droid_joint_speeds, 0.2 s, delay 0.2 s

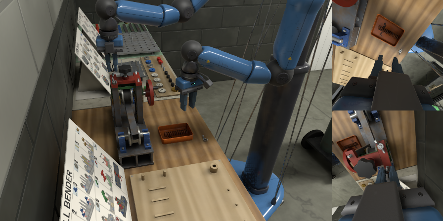R joints -18 47 57 0 -104 -66, 661 -31 309, 0 -1 -100, 99 -11 1, 15. L joints -17 -4 113 0 -109 -55, 393 121 190, 0 0 -100, -95 -30 0, 29. Torso joints 845. Base. Camera 693 954 758, -21 -80 -56, -97 24 1

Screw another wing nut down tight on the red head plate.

[0.00, -0.01, 0.03, 0.00, -0.01, 0.00, 1.00, -0.14, -0.38, -0.28, -0.02, 0.67, 0.17, 0.70, 0.000, 0.000, 0.000, 0.00]
